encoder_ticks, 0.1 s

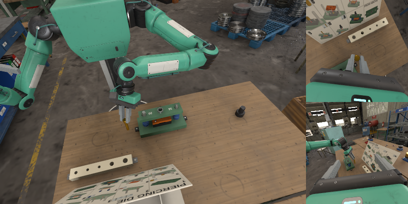R joints 27 38 16 122 -74 81 -24, 500 -274 418, 37 91 -16, 93 -38 2, 110. L joints 72 34 -72 114 -115 86 39, 565 60 190, 30 -23 -93, -60 -80 0, 17. Torso joints 698. Base. Camera 963 132 697, -67 9 -74, 21 97 -8
2352,2477,2235,3435,1203,2968,1771,110,2863,2431,1229,3348,738,3023,2488,17,698,0,0,2048

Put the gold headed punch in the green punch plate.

2353,2477,2234,3435,1203,2968,1771,110,2857,2518,1255,3414,768,3031,2490,0,698,0,0,2048
